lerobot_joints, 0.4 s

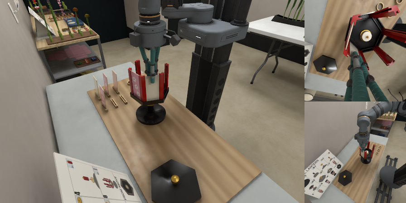R joints 32 -77 49 62 -23 82 42, 527 249 257, 0 0 -100, -35 -94 0, 6. Torso joints 846. Base. Camera 809 723 594, -39 -67 -63, -85 53 -3
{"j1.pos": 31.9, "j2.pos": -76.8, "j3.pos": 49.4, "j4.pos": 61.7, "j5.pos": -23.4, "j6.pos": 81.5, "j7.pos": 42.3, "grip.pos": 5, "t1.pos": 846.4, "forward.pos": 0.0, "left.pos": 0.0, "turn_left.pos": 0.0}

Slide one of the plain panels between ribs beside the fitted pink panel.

{"j1.pos": 31.4, "j2.pos": -76.3, "j3.pos": 49.6, "j4.pos": 61.5, "j5.pos": -23.6, "j6.pos": 82.1, "j7.pos": 42.6, "grip.pos": 16, "t1.pos": 846.2, "forward.pos": 0.0, "left.pos": 0.0, "turn_left.pos": 0.0}
